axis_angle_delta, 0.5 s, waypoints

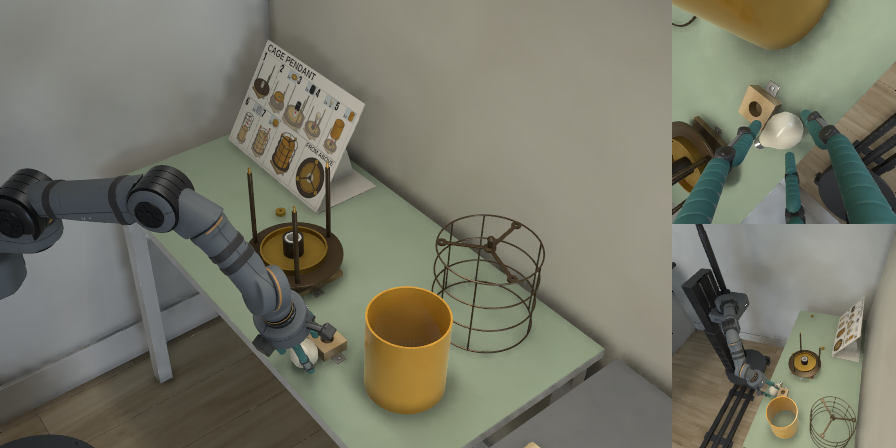R 549 -414 44, 36 19 -91, -21 -94 -28, 71. Base. Camera -101 -1406 1333, 46 62 -63, 80 -60 -1

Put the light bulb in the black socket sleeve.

position: 0.4 0.1 -1.0; rotation: -0.69 -0.41 0.60 0.8; gripper: 5.4
base: 0.0 0.0 0.0
